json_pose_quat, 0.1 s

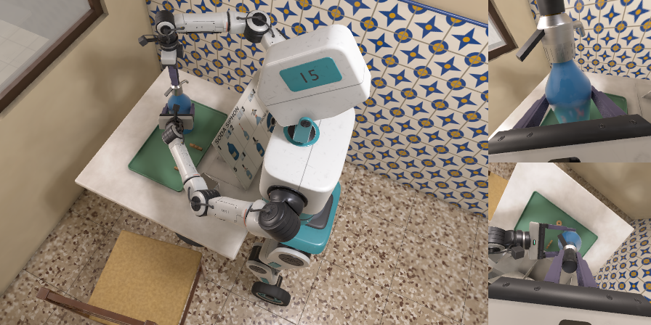R 595 -225 317, 0 0 -100, 36 -93 0, 28. L 596 -228 142, 32 -83 -47, -93 -36 0, 96. Base. Camera 46 629 1403, 14 -48 -87, -94 -34 4
{"right": {"position": [0.595, -0.225, 0.317], "rotation": [0.001, -0.983, -0.181, 0.000], "gripper": 0.028}, "left": {"position": [0.596, -0.228, 0.142], "rotation": [0.292, 0.706, -0.484, 0.426], "gripper": 0.096}, "base": [0.000, 0.000, 0.000]}

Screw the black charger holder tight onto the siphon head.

{"right": {"rotation": [0.001, -0.999, 0.045, 0.000], "gripper": 0.000}, "left": {"rotation": [0.292, 0.707, -0.483, 0.427], "gripper": 0.088}}
